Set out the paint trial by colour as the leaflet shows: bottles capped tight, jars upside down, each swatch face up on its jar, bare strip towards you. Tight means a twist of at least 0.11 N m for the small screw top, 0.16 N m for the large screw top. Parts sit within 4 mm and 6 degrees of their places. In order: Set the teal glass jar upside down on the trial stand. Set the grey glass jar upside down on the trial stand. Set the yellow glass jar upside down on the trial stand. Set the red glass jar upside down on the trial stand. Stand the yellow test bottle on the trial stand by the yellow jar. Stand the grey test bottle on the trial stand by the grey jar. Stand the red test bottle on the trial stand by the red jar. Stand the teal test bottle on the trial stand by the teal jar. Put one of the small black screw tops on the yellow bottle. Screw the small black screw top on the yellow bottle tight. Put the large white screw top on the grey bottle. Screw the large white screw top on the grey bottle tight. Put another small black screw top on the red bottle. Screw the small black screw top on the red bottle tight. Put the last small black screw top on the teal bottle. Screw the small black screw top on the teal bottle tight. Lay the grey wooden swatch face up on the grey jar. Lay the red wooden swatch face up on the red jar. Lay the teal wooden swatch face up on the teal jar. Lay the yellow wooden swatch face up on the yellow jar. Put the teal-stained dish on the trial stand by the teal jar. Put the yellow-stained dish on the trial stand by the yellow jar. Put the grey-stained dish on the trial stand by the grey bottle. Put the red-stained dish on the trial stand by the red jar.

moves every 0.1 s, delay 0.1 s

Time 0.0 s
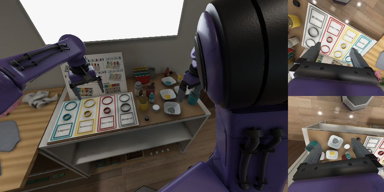C544 R552595349500600500412500452094e524508277 L436593350500600500412500452094e433533266

hold
R500497500 L500497500
R500490500e500491500 L500490500e500491500
R500481500e500482500 L500481500e500482500
R500472500e500474499 L500472500e500474500
R500468499e501472498 L500468499e500472500
R500469499e501472498 L500469499e500473500
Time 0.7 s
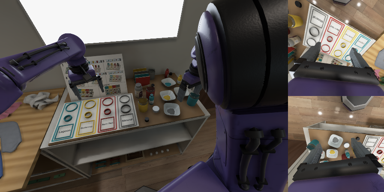C544 R552594349500600500412500452094e524506276 L436592350500600500412500452094e433532266

R500473500e500473500 L500473500e500473500
R500481500e499475503 L500481500e500475500
hold
L500497500
hold
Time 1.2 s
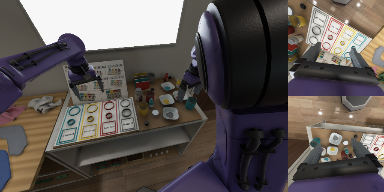C544 R552595349500600500412500452094e524508277 L436593350500600500412500452094e433533266

R500499500
hold
hold
R506507508500497500500
R513516516500494500500 L500499500
